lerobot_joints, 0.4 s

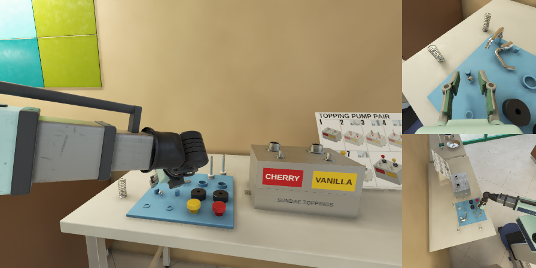R joints -49 78 65 48 53 -78 85, 298 554 846, -54 58 -61, 73 68 0, 40. Torso joints 612. Base. Camera 507 38 1100, -16 97 -19, 99 16 1
{"j1.pos": -48.8, "j2.pos": 78.3, "j3.pos": 65.4, "j4.pos": 47.8, "j5.pos": 53.3, "j6.pos": -78.2, "j7.pos": 84.5, "grip.pos": 41, "t1.pos": 612.4, "forward.pos": 0.0, "left.pos": 0.0, "turn_left.pos": 0.0}

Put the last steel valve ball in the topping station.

{"j1.pos": -49.6, "j2.pos": 76.8, "j3.pos": 100.8, "j4.pos": 83.5, "j5.pos": 51.1, "j6.pos": -91.8, "j7.pos": 72.2, "grip.pos": 41, "t1.pos": 612.4, "forward.pos": 0.0, "left.pos": 0.0, "turn_left.pos": 0.0}
